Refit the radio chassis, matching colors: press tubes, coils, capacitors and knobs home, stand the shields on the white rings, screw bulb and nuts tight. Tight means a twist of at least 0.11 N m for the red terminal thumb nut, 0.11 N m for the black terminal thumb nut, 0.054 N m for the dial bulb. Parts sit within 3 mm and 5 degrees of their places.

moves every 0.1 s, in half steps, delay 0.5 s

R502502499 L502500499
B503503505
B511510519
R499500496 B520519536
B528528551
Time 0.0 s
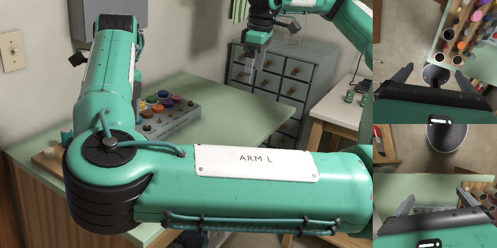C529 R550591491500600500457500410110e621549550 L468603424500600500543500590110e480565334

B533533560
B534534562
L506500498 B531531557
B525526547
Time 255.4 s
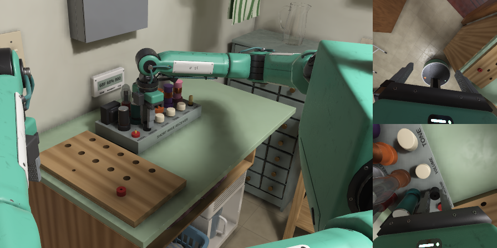C529 R475649516500600500559500420024e566599533 L436603364500600500515500599110e473565281

hold
hold
R502502499500484500500
R502500499498444501500
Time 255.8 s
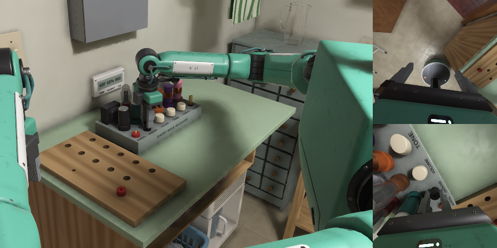C529 R475649516500600500554500416024e566600533 L436603364500600500515500599110e473565281

R502500499498410501500
R503500500500398500500
R503500500500396500500
R502500499500394500500
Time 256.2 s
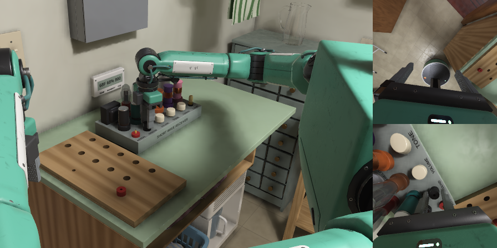C529 R475649516500600500556500417032e566600533 L436603364500600500515500599110e473565281

R502500499501394502500
R502500499501396502500
R502500499498396501500
R502500499498396501500
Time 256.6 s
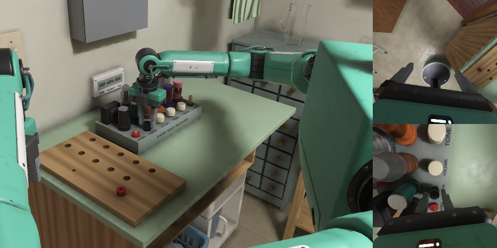C529 R475649516500600499595499468032e566598533 L436603364500600500515500599110e473565281

R502502499500396500500
R502500499501394502500
R502500499501394502500
R503500498500394500500
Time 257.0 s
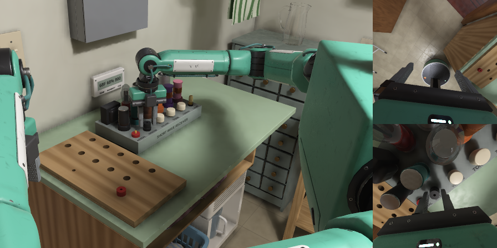C529 R475649516500600500590500545032e566596534 L436603364500600500515500599110e473565281

R502500499500396500500
R502500499498396501500
R502500499498396501500
R502500499498396501500
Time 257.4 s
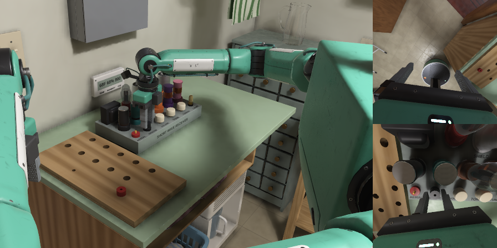C529 R475649516500600499531501595032e566595534 L436603364500600500515500599110e473565281

R502500499500396500500
R503502498501394502500
R503502498501396502500
R502500499500396500500
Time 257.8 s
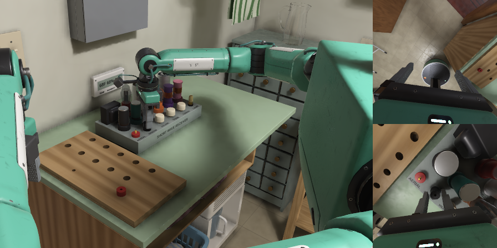C529 R475649516500600499455501589032e566594534 L436603364500600500515500599110e473565281

R502498499500396500500
R502500499498396501500
R502502499498396501500
R502500499500396500500
